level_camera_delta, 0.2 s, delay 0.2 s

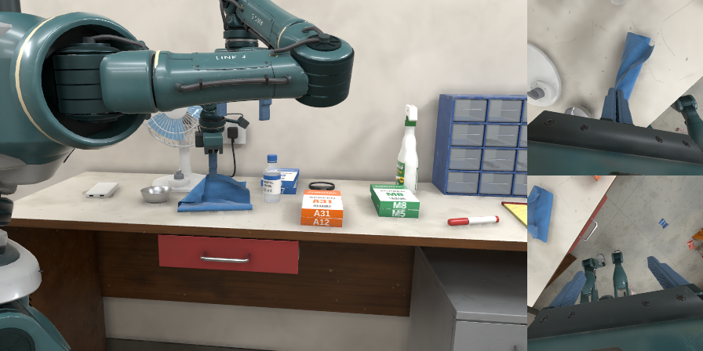R -42 75 905, 0 100 0, 72 0 -69, 110. L -135 262 1207, -3 98 19, 15 19 -97, 2. Base. Camera 469, 0 22 98, 100 -1 0

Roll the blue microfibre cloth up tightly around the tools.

R500500500 L502501490503500501502 B500500500
